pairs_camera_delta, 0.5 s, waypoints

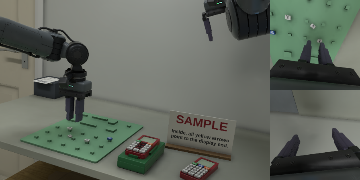R 304 -190 1048, 32 87 37, -92 19 34, 94. L -198 87 1032, -7 97 23, -91 -16 37, 24. Base. Camera 406, 8 -97 -24

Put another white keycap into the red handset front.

R: position x=+0 y=+0 z=+0 rotation rx=-0.1 ry=+0.0 rz=+0.0 | L: position x=-12 y=+11 z=+14 rotation rx=+0.0 ry=-0.1 rz=+0.2 | base forward=+0 left=+0 turn_left=+0.0
